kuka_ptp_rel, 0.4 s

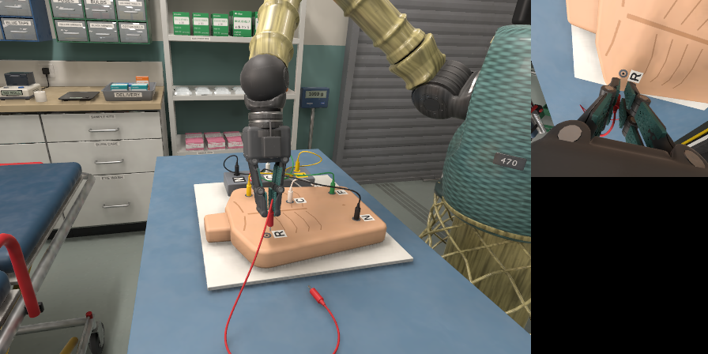R joints 148 37 17 114 135 38 150, 695 -274 128, 14 23 -96, -85 53 0, 11. Torso joints 564. Base. Camera 1105 125 435, -65 -65 -40, -72 70 3

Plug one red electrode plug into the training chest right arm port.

GRIP(0.0)
